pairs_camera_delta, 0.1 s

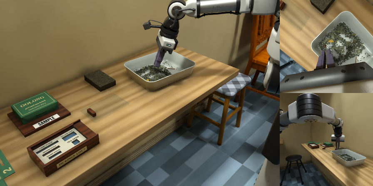R 70 -119 1038, -28 80 53, -8 -57 82, 6. Base. Camera 1375, -1 -82 -57

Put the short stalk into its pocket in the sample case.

position x=+42 y=-30 z=+44 rotation rx=+0.1 ry=+3.9 rz=+4.0 grip=+2 | base forward=+0 left=+0 turn_left=+0.0
